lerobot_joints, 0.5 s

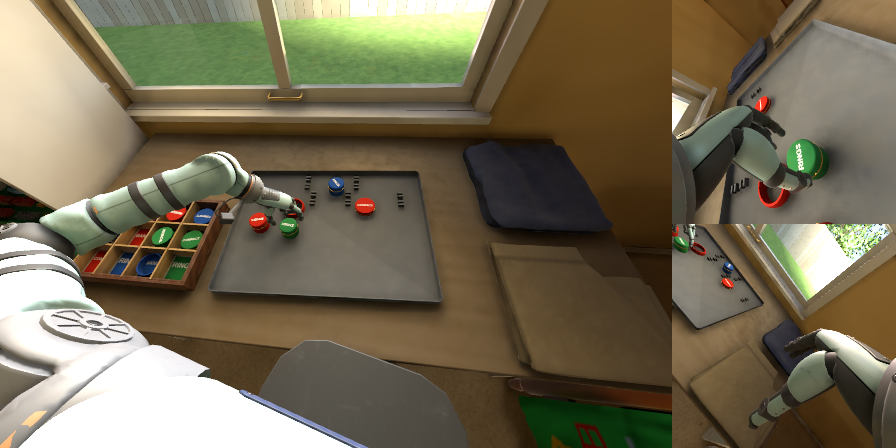R joints 88 147 -61 137 150 -67 10, 298 -364 342, -1 0 -100, 92 39 -1, 81, tips 13 -10 103, 18 89 104, 3 90 105. L joints 23 75 -23 115 107 -62 -16, 428 281 63, 0 0 -100, -47 88 0, 40, tips 13 -3 104, 12 -75 105, 5 -36 62. Torso joints 200. Camera 157 26 548, 51 22 -83, 32 -95 -6
{"right_j1.pos": 88.4, "right_j2.pos": 146.8, "right_j3.pos": -61.3, "right_j4.pos": 137.4, "right_j5.pos": 149.5, "right_j6.pos": -67.0, "right_j7.pos": 9.9, "right_grip.pos": 100, "right_thumb_x.pos": 12.6, "right_thumb_y.pos": -10.4, "right_thumb_z.pos": 103.3, "right_index_x.pos": 17.8, "right_index_y.pos": 89.0, "right_index_z.pos": 104.3, "right_middle_x.pos": 3.4, "right_middle_y.pos": 89.6, "right_middle_z.pos": 105.3, "left_j1.pos": 22.6, "left_j2.pos": 75.0, "left_j3.pos": -23.3, "left_j4.pos": 114.9, "left_j5.pos": 107.5, "left_j6.pos": -62.3, "left_j7.pos": -15.6, "left_grip.pos": 49, "left_thumb_x.pos": 12.8, "left_thumb_y.pos": -3.4, "left_thumb_z.pos": 104.4, "left_index_x.pos": 12.5, "left_index_y.pos": -75.2, "left_index_z.pos": 105.2, "left_middle_x.pos": 5.2, "left_middle_y.pos": -36.4, "left_middle_z.pos": 62.4, "t1.pos": 199.9}

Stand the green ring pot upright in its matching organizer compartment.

{"right_j1.pos": 88.4, "right_j2.pos": 146.9, "right_j3.pos": -61.3, "right_j4.pos": 137.5, "right_j5.pos": 149.5, "right_j6.pos": -67.0, "right_j7.pos": 9.9, "right_grip.pos": 100, "right_thumb_x.pos": 12.6, "right_thumb_y.pos": -10.3, "right_thumb_z.pos": 103.3, "right_index_x.pos": 17.8, "right_index_y.pos": 89.0, "right_index_z.pos": 104.3, "right_middle_x.pos": 3.4, "right_middle_y.pos": 89.6, "right_middle_z.pos": 105.3, "left_j1.pos": 20.8, "left_j2.pos": 70.6, "left_j3.pos": -24.0, "left_j4.pos": 112.0, "left_j5.pos": 104.1, "left_j6.pos": -62.2, "left_j7.pos": -18.2, "left_grip.pos": 50, "left_thumb_x.pos": 12.8, "left_thumb_y.pos": -3.7, "left_thumb_z.pos": 104.4, "left_index_x.pos": 12.6, "left_index_y.pos": -74.7, "left_index_z.pos": 105.1, "left_middle_x.pos": 5.2, "left_middle_y.pos": -36.4, "left_middle_z.pos": 62.5, "t1.pos": 200.2}
